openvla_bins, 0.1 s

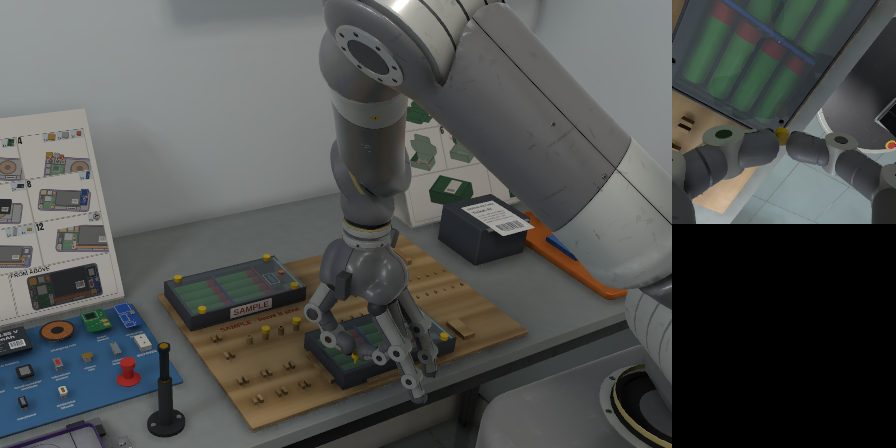R 29 175 1078, -5 89 46, 88 26 -40, 4, tips 0 -16 158, 30 94 176, 0 12 161, -30 103 173. Camera 720, 7 -88 -47

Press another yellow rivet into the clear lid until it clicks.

128 128 128 128 128 128 0 128 128 128 128 128 128 128 128 128 128 128 128
